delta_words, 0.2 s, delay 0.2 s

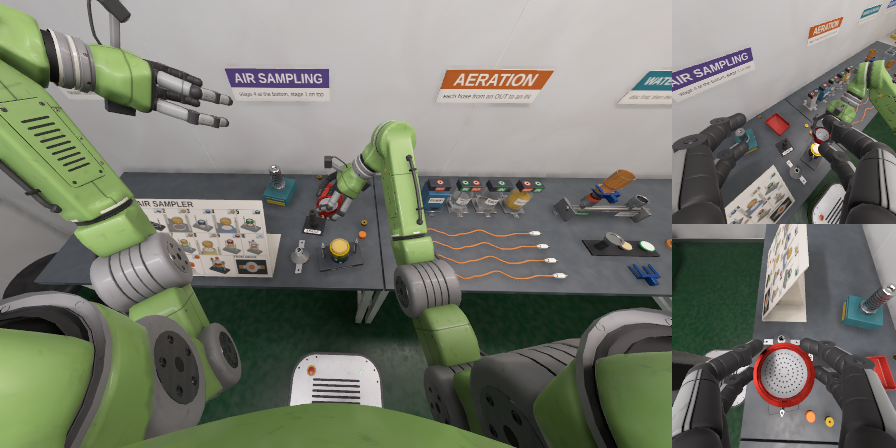R -33 490 418, -61 79 -1, -3 0 100, 40, tips 18 -30 146, 18 26 146, -18 41 147, -18 -42 147. L -236 205 419, 56 57 60, 73 0 -68, 85, tips 18 50 147, 18 -50 147, -18 -50 147, -18 50 147. Base. Camera 801, 0 82 57, 100 0 0

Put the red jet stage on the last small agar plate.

R left 1 tipaway 0 close 1t500500500i500500500m500493499r500507499 L left 2 down 1 tipaway 0 open 1t500500500i500500500m500500500r500501500 B476466499
